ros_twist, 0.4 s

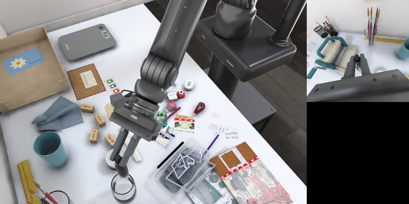R 706 373 204, 70 41 -59, 50 -87 -2, 17. Camera 757 637 772, -28 -53 -80, -88 47 0

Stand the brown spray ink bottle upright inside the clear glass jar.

twist: {linear: {x: 0.003, y: 0.008, z: -0.003}, angular: {x: 0.00, y: -0.04, z: 0.00}}
gripper: {position: 0.000}
